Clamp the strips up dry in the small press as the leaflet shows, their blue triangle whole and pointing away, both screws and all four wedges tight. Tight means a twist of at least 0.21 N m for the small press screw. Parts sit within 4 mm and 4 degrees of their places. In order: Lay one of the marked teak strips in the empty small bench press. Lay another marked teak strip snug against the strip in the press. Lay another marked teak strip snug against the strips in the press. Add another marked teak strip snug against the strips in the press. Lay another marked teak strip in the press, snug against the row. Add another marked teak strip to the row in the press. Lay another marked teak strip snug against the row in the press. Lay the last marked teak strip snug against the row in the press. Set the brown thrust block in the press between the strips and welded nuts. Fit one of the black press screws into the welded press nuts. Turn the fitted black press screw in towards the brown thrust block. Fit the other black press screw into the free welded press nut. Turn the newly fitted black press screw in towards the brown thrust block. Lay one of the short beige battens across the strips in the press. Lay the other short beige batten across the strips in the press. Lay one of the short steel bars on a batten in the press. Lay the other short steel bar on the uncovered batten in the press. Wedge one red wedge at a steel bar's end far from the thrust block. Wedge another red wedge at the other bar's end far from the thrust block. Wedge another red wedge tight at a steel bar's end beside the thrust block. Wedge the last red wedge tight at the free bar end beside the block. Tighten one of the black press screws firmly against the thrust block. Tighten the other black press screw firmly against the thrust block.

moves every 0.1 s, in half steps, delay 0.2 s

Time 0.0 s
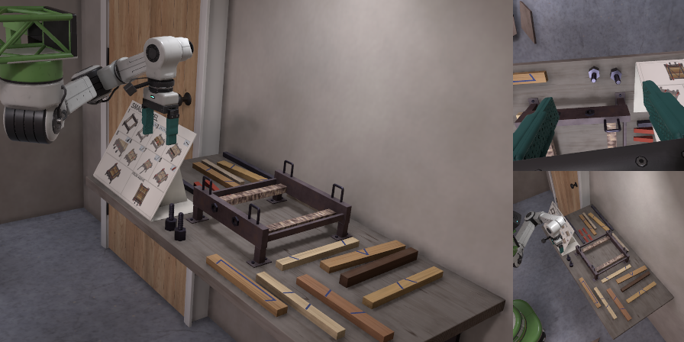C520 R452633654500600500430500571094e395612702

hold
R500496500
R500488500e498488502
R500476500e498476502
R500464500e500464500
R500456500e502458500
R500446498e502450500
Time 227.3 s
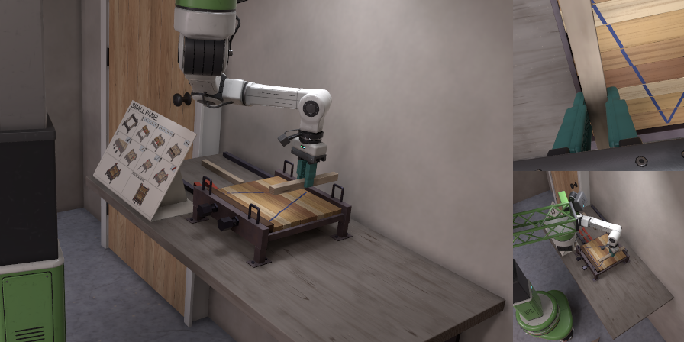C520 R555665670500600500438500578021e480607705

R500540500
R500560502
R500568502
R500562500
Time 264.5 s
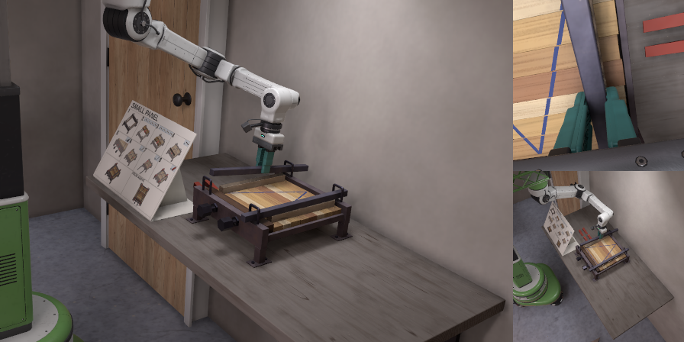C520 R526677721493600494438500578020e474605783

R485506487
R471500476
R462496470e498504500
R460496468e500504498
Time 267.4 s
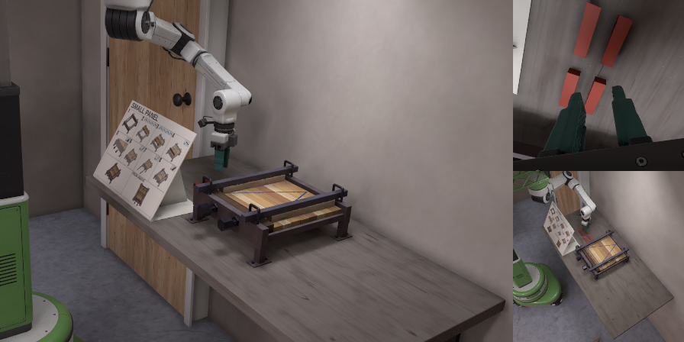C520 R489690754500600500546500589032e442589808

R465540552500554500500e471494508
R476526537500546500500e468510504
R489514517500526500500e474514502
R496504506
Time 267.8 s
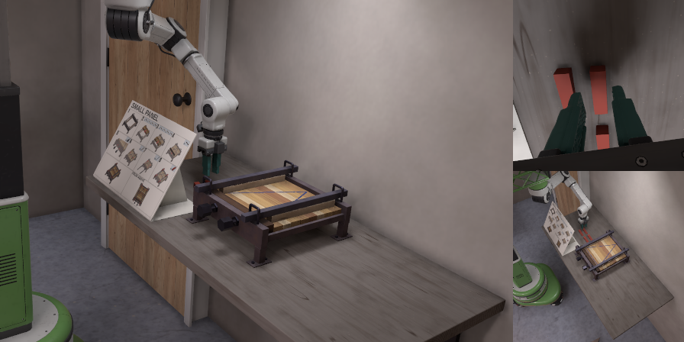C520 R482699765500600500574500568032e436587809

hold
hold
hold
R502514498
R500526498
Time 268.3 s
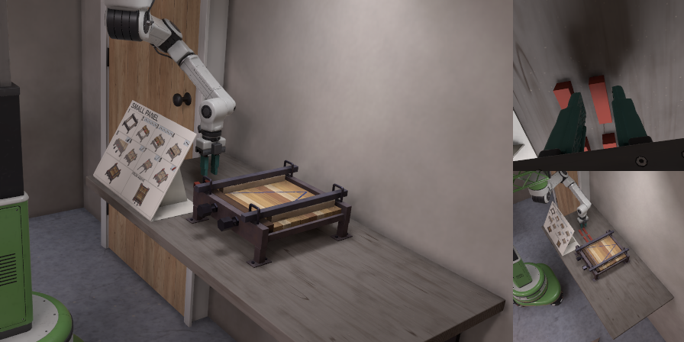C520 R481700767500600500578500562032e433589810

R500532498
R500530498e491532491
R500530500e483540489
R498526500e483534491
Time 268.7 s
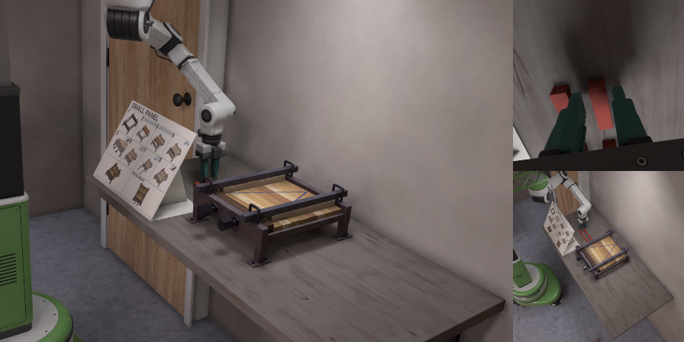C520 R481705767500600500578500562032e433594808

R500516500e490522493
hold
hold
R500498500500500500468
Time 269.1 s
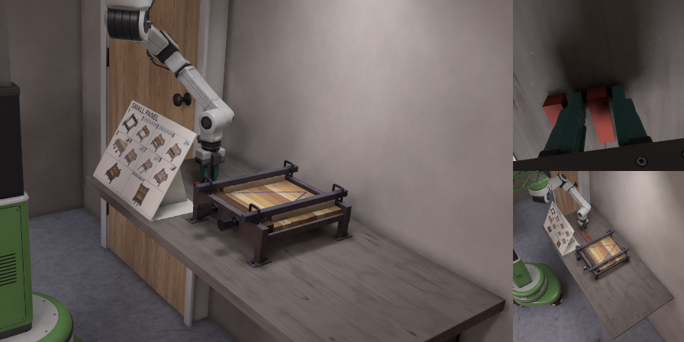C520 R481710767500600500578500562032e430599807

hold
hold
hold
hold
hold
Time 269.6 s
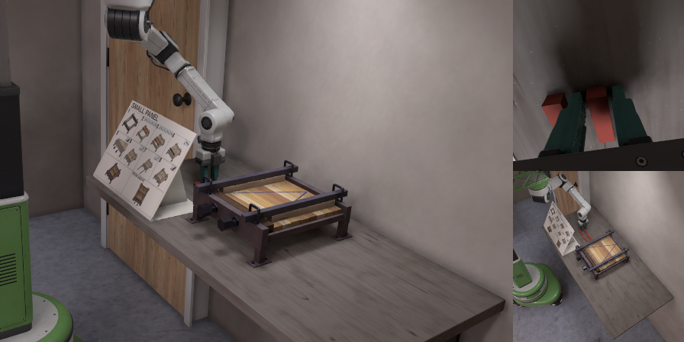C520 R481710767500600500578500562025e430599807

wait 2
R500496500
R500478500
R500454500
R500432500
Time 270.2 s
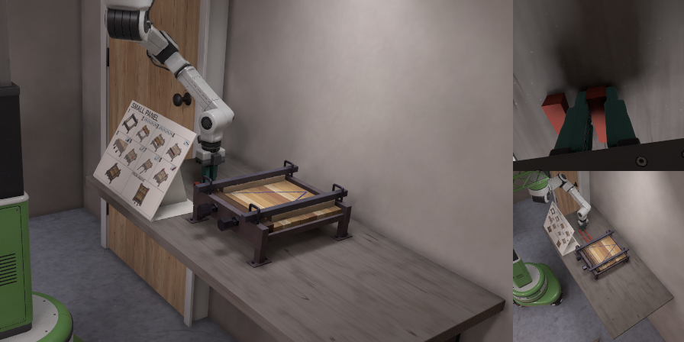C520 R481709767500600500578500562019e430598807

R500420500
R498428500
R498446500
R500472498
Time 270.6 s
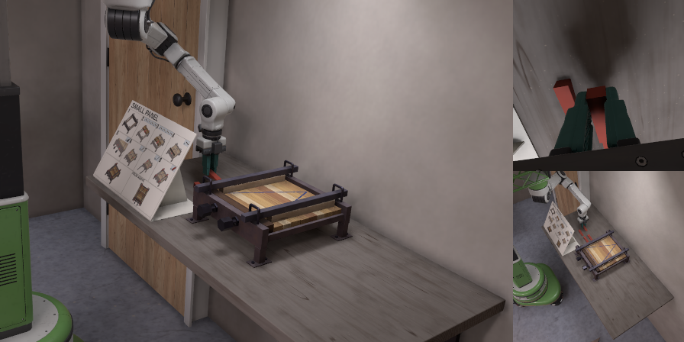C520 R481695767500600500578500562019e428589811

hold
hold
R500500500
hold
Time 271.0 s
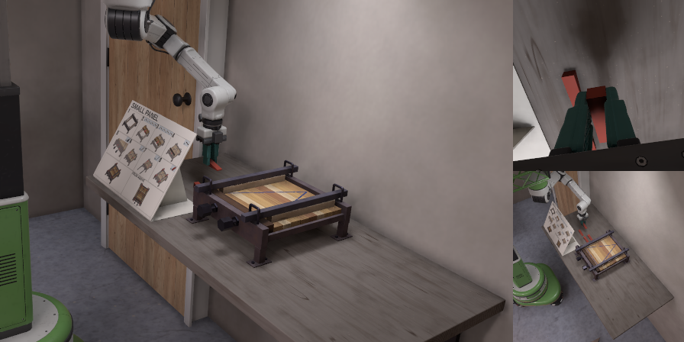C520 R481690767500600500578500562019e428586811

R506494494500490500500
R521484485500470500500e514506497
R538470470500454500500
R557458457500446500500
R567452446500442500500
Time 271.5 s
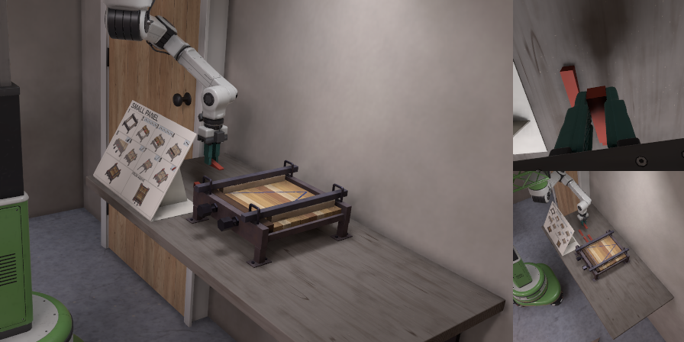C520 R483688765500600500572500569019e429587811

R576448440500440500500
R580448439500438500500e580514473
R582448437500438500500e588508467
R584450435500440500500
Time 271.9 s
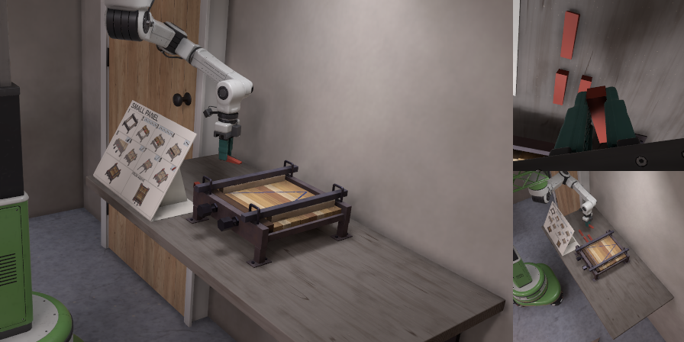C520 R496679755500600500539500592019e439591808

R582454435500440500500
R580460437500440500500
R578468439500438500500e579506449
R574480444500440500500e571508448
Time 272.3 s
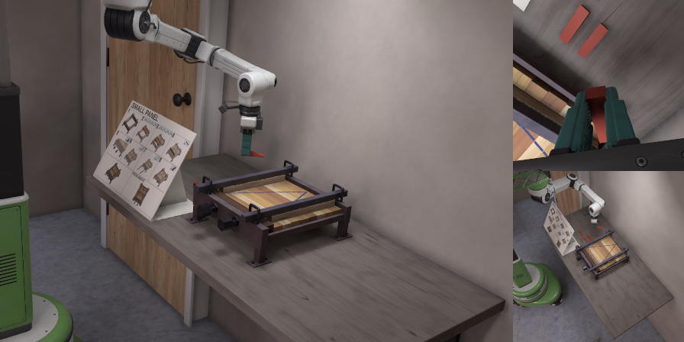C520 R516667740499600500490500600019e462594797

R565496452500442498500e559512449
R548516463500450498500e541520458
R530534476500462498500
R515544487500476500500
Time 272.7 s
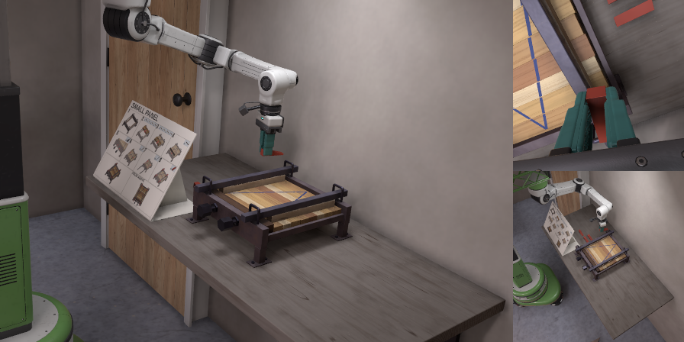C520 R530665729499600500450500587019e474597787

R506546496
R508536504
R517518515
R527504522
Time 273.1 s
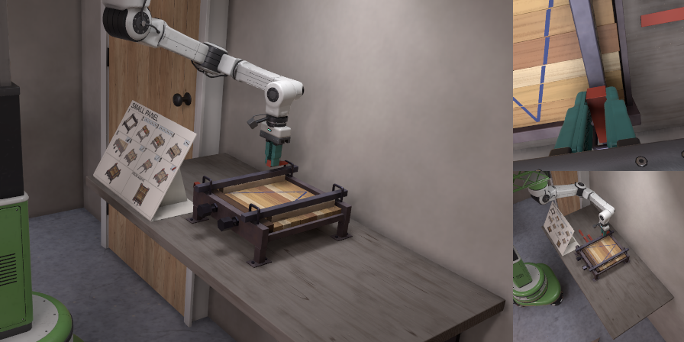C520 R533672727499600500438500578019e475601784

R531500524
R529500524e508490498
R525500522
R519498515
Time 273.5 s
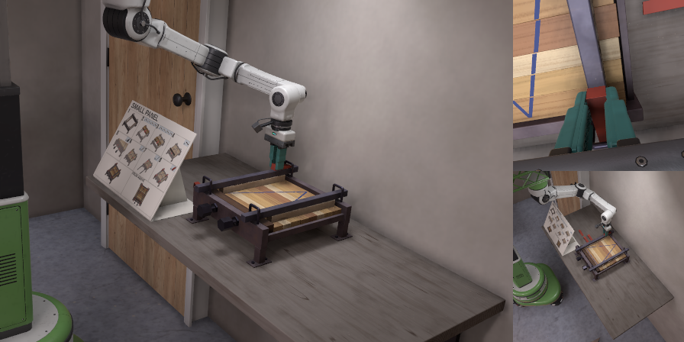C520 R538675730499600500438500578019e476602783

R517500513
R515500511500500498500
R517500513
hold
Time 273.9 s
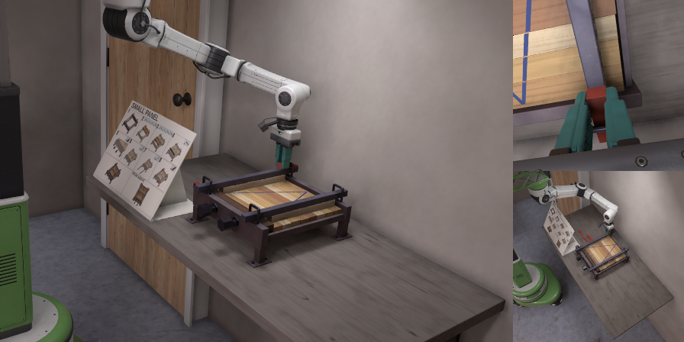C520 R543675734499600499438500578019e478601782

R504498504
R498498502502500498510
R498498500502500498509
hold
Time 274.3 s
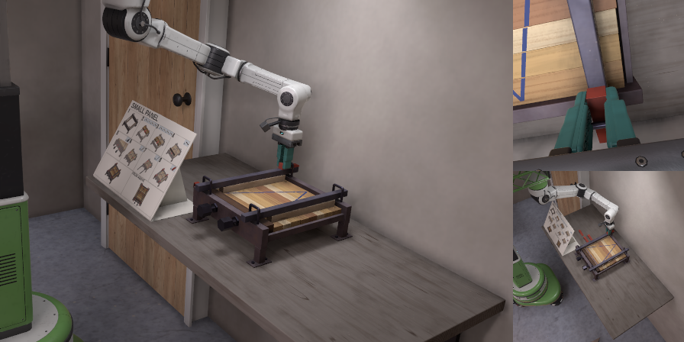C520 R543675734499600499438500578019e478601782

hold
hold
hold
hold
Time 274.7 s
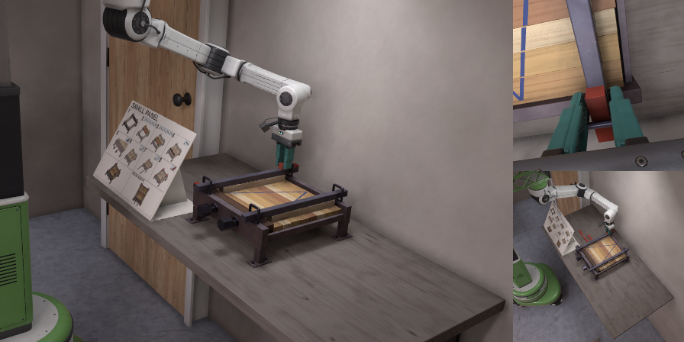C520 R543675735500600500438500578028e478601782

hold
R500476500
R498452500500502500500
R490442503500516500500e499464520
R480450507500532500503
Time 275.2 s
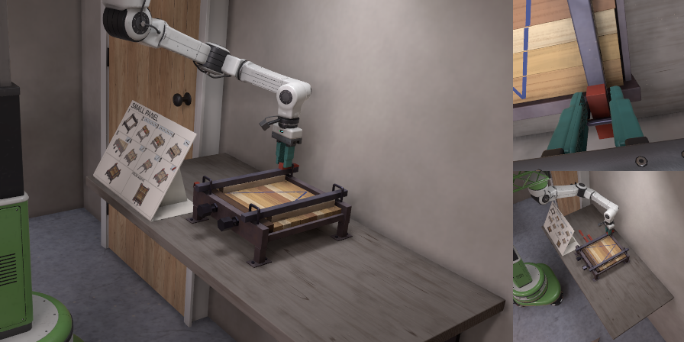C520 R543671735500600500438500579028e478599783

R461470512500546502500
R447492515500556502500
R437514516500560500500
R431528518500560500500e452500537
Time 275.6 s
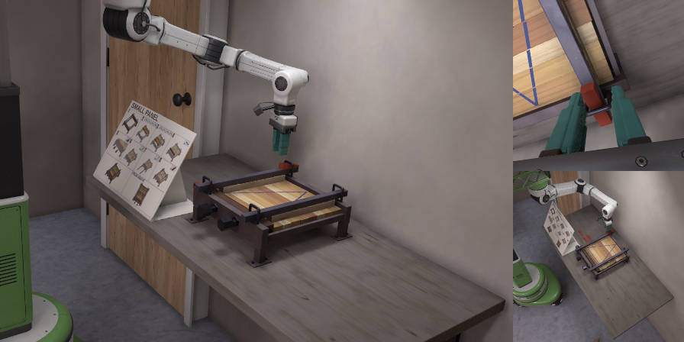C520 R536664737500600500465500594031e473594789

R427540520500560500500e450500535
R427546520500562500500
R425554519500562502500
R427560520500560502500
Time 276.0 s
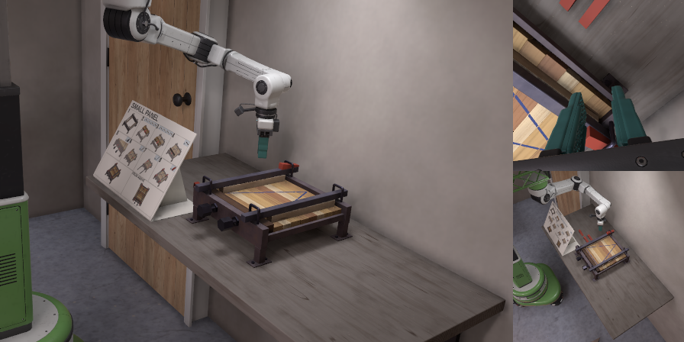C520 R521672741500600500508500600031e463595796

R429566520500560500500
R431570518500562500500e457508517
R435574516500560500500e467506512
R443574515500558500500e475508509
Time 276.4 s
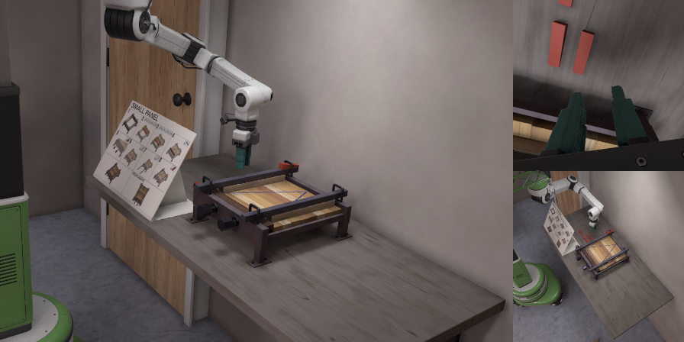C520 R506685745500600500551500586031e453598801

R459564512500548500500
R476548507500536500500
R490526501500518502500
R496510502500506502500
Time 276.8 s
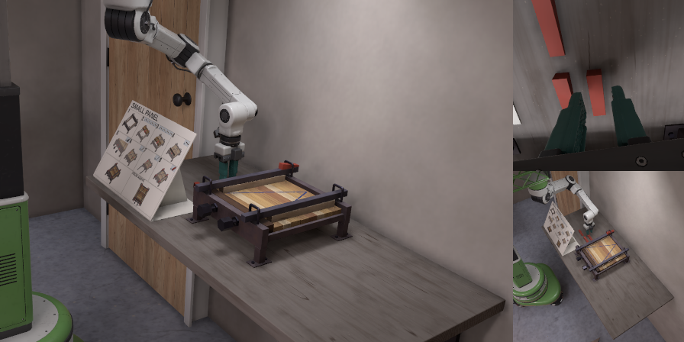C520 R497699747500600500577500564031e449600801

R500500500
hold
hold
hold
R500512500
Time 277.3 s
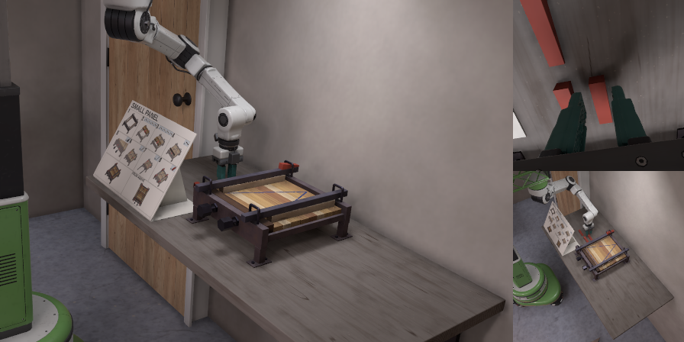C520 R497700747500600500579500562031e449600801

R500526498
R500532498
R500530500
R498530500
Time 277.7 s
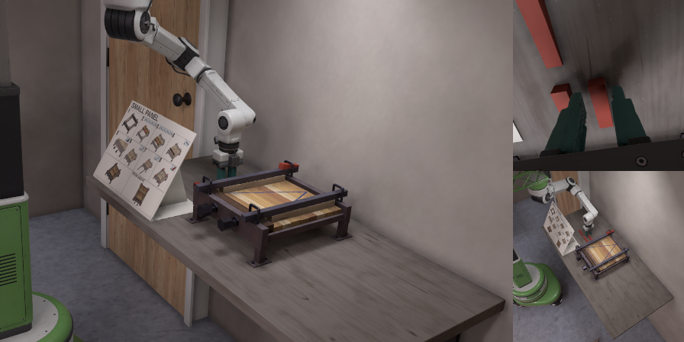C520 R497704747500600500579500562031e450603800

R500526500
R500516500
hold
hold
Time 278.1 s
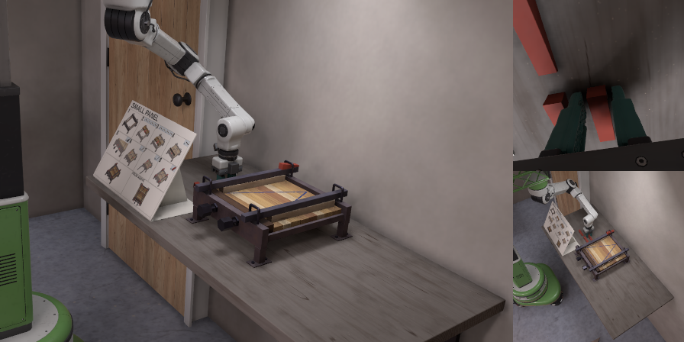C520 R497709747499600500579500562031e450606798

R500498500500498500469
hold
hold
hold
hold
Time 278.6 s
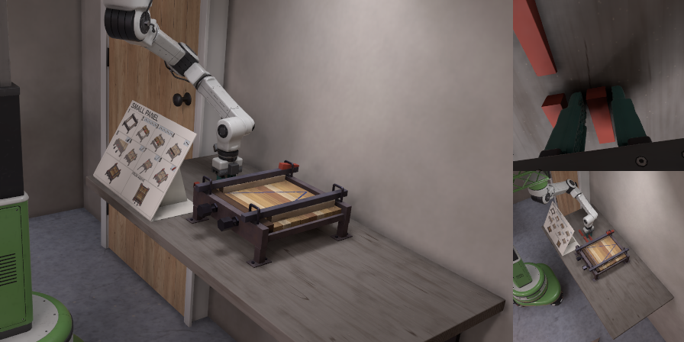C520 R497710747499600500578500562028e449607798

hold
R500496500
R500478500
R500454500e501468514
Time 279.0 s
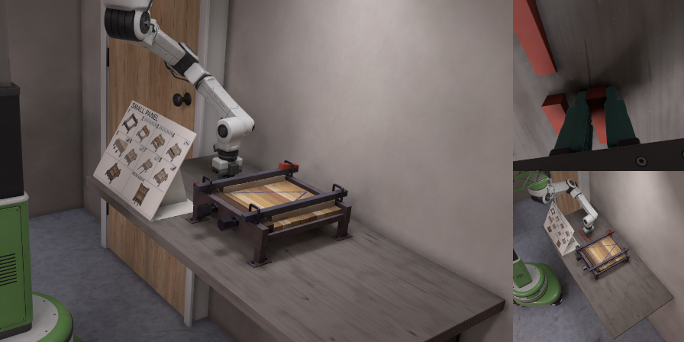C520 R497710747499600500578500562019e449607798

R500430500e501454520
R500418500e501448522
R500428500
R500448500
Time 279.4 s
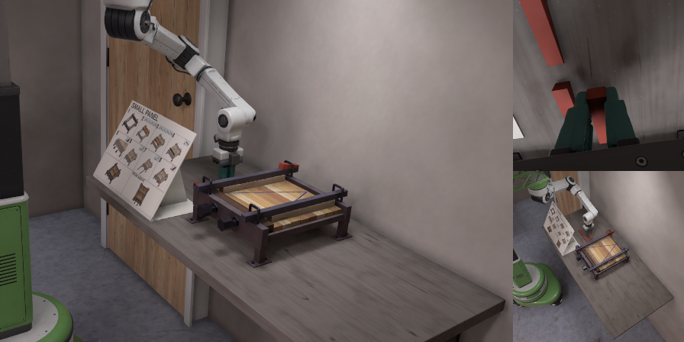C520 R497697747500600500578500562019e449598802

R498472498
hold
hold
hold
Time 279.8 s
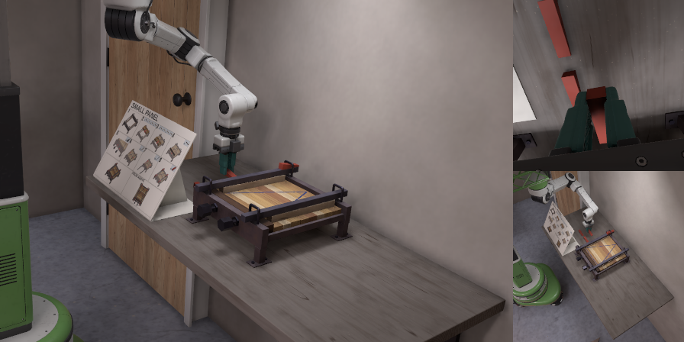C520 R497689747500600500578500562019e449594804

R506478494500492498500
R515452487500482498500
R534432470500468500500
R553426453500460502500e553486481
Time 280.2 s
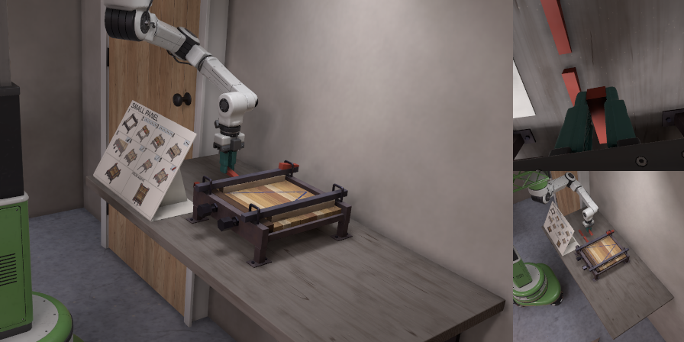C520 R497687746500600500576500565019e449594804

R568428438500454502500e574492466
R576436430500452500500e583494457
R581446425500452500500
R585452421500454500500
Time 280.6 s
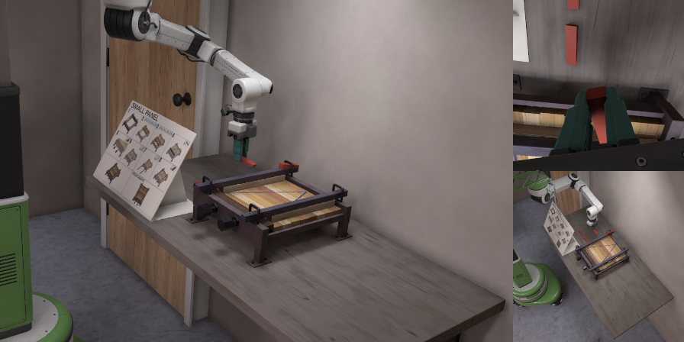C520 R511670734499600500550500587019e463591798

R587460421500454500500
R589466419500454498500e583496425
R589472419500454498500e581492417
R589476417500452498500e575490412
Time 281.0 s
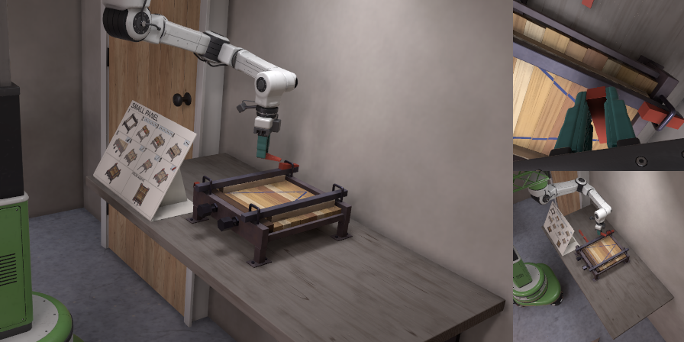C520 R529662718499600500518500598019e481591783

R589482417500452500500
R591488417500452498500
R591498417500450498500
R591508419500448498500e551494385
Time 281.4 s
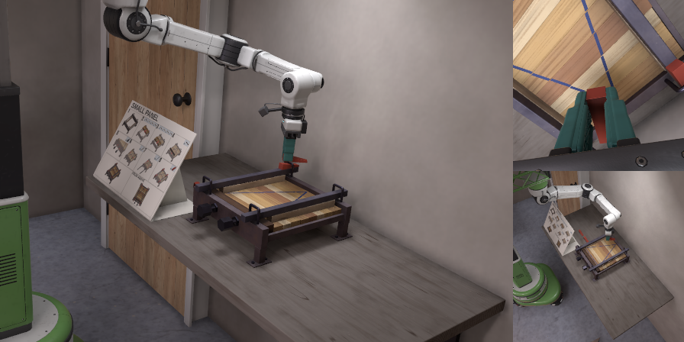C520 R548658700499600500483500599019e496590763

R585524427500448498500
R574538436500450498500
R549556457500460498500
R527562478500472498500
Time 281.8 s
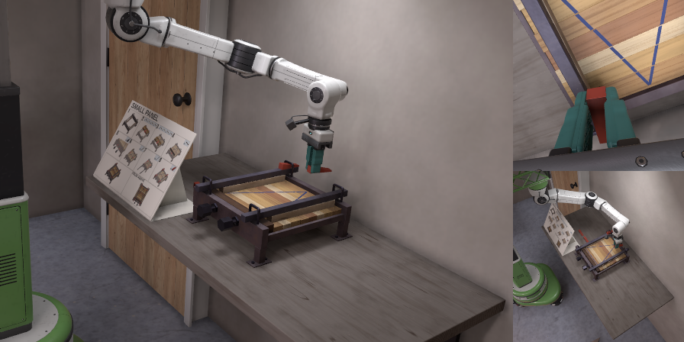C520 R564661686499600500452500588019e503590745

R512560495500486498500
R508548502
R513528511
R523510519
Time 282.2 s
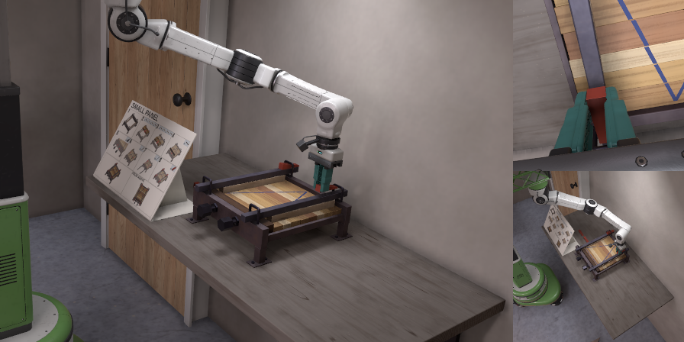C520 R569674682499600499438500578019e504596729

R529502524
R531500524
R529500522
R523500519
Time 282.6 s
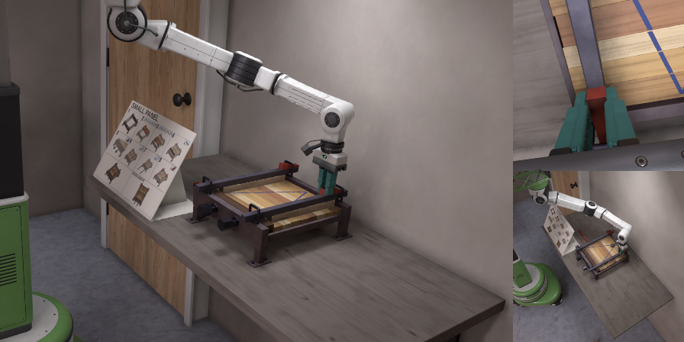C520 R574675686499600499438500578019e505596725

R519500515
R517500513
R515500511
R513500513
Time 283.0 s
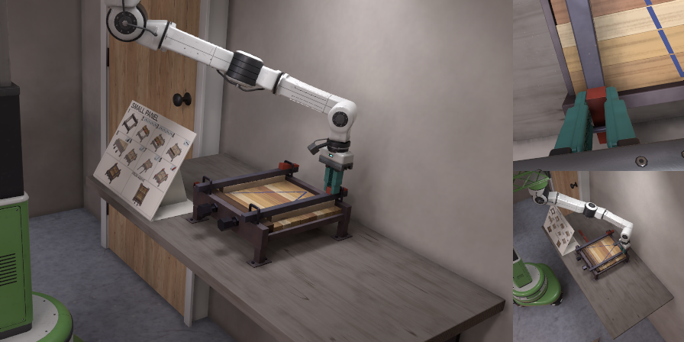C520 R578675689499600499438500579019e505595721

R508500508
R500500502502500496510
R498500502502500498509
hold
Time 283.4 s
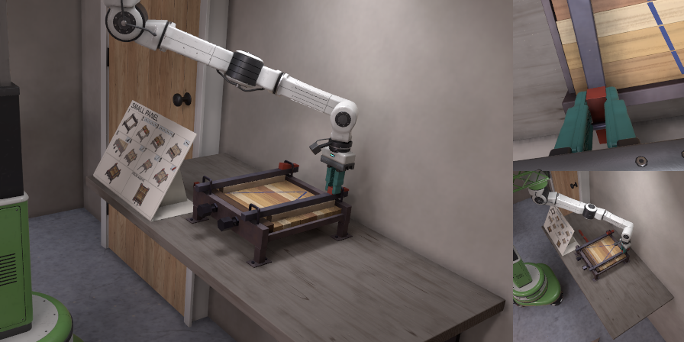C520 R579675689499600499438500578019e505594717

hold
hold
hold
hold
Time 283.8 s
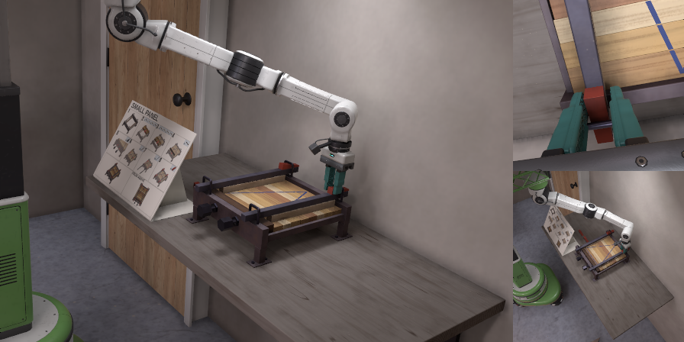C520 R579676690499600500438500578028e505594719

hold
R500476498
R498454500
R490446507
R475456517500500500503e499486576
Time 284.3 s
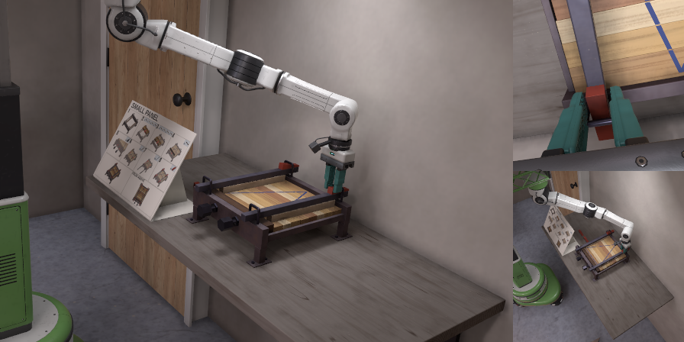C520 R579672689499600500438500578028e505594720

R454468531e488490605
R431478546
R414490557500512500500
R402498564500528500500
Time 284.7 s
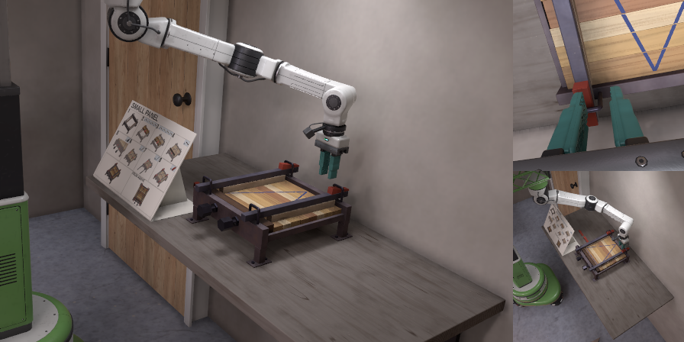C520 R572664694500600500438500579028e505591736

R396506568500540502500e443514619
R396512568500548502500e439508609
R396516568500552502500e434508600
R396520568500552502500e428508594
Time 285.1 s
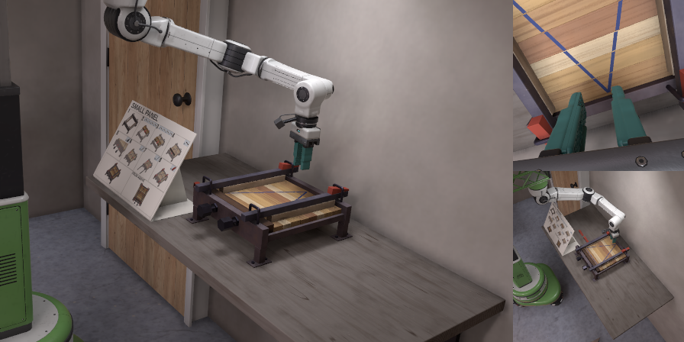C520 R552664707500600500456500590031e495593762

R396524568500552502500e425508586
R398528566500554502500e421504579
R400530568500554502500e417502573
R400532566500554500500e416496567
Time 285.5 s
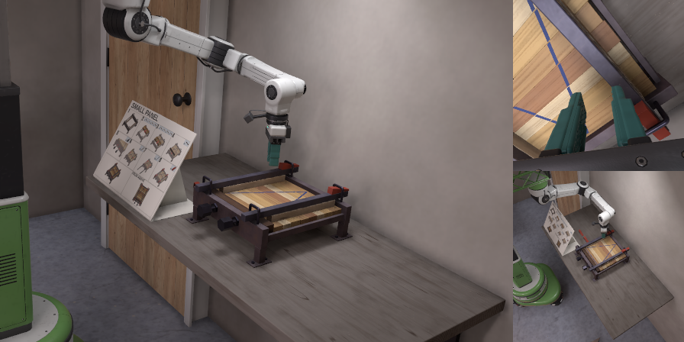C520 R530669721500600500492500600031e481595782

R400538566500554500500e414494561
R402540564500552502500e415492555
R404544562500550502500e417488549
R404546562500548500500e415486543
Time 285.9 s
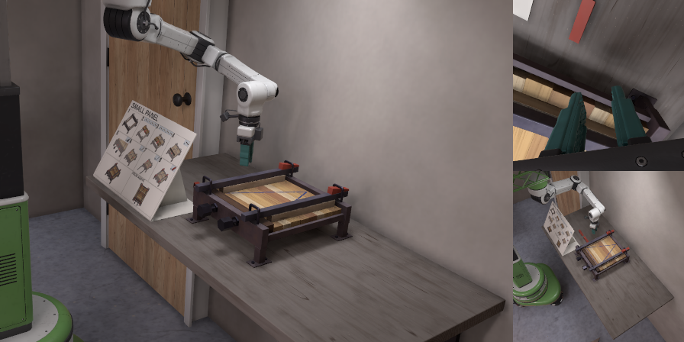C520 R510676735501600500530500595031e463594797

R406552562500546500500e420486535
R408556561500544502500
R412558557500538502500
R419560553500534500500
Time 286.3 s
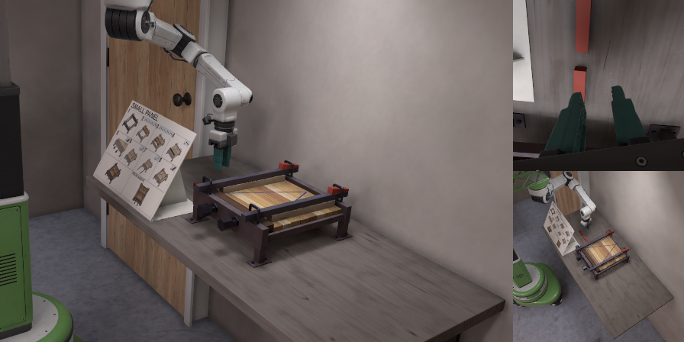C520 R490686748500600500561500580031e445592806

R435554542502526500500
R454542531502518500500
R473524516500510500500
hold
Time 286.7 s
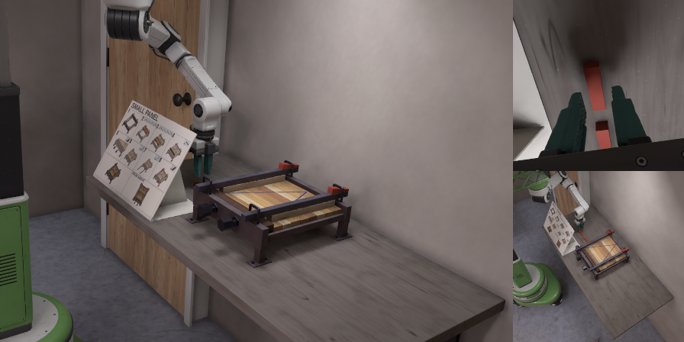C520 R474698758500600500577500564031e432591809

hold
hold
hold
R500514500e508506496
R500526500500498500500
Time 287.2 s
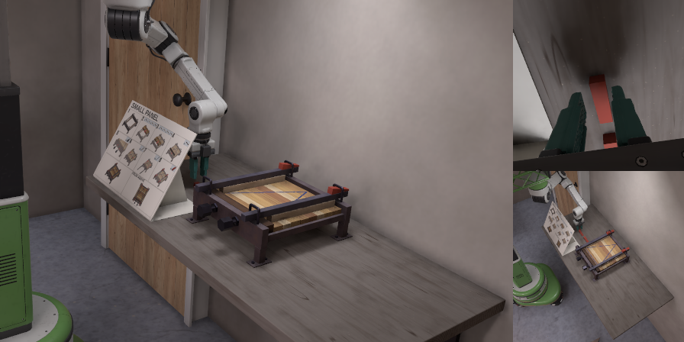C520 R472700760500600500579500562031e429591810

R500532500
R500530500
R500530500
R500526500
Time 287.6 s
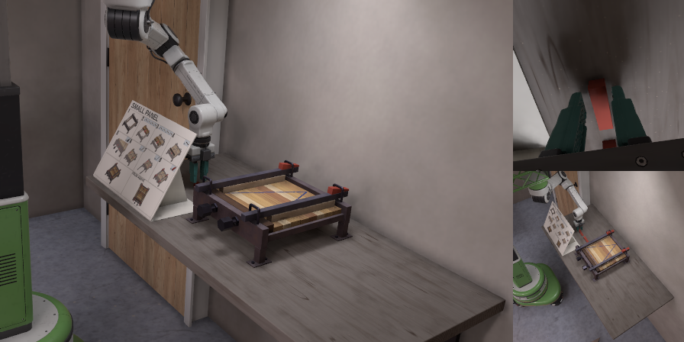C520 R472705760500600500578500562031e430595808

hold
R500504500
hold
R500500500500500500469
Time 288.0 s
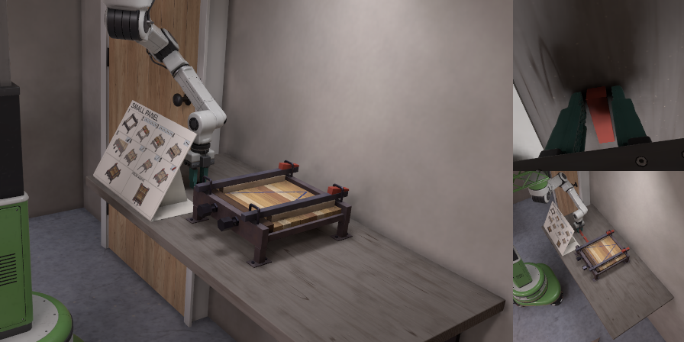C520 R472710760500600500578500562031e431598808

hold
hold
hold
hold
hold
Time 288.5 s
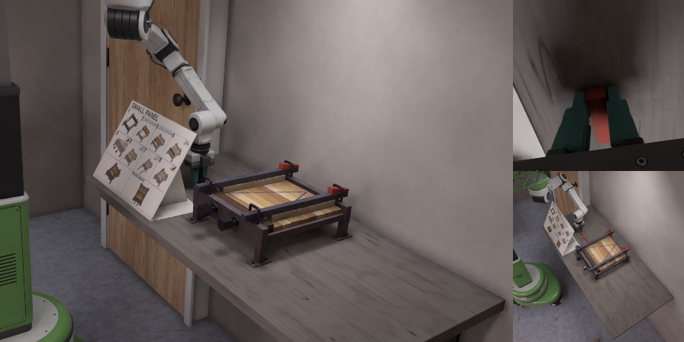C520 R472710760500600500578500562020e431598808

R500488500
R500466500
R500442500
R500422498
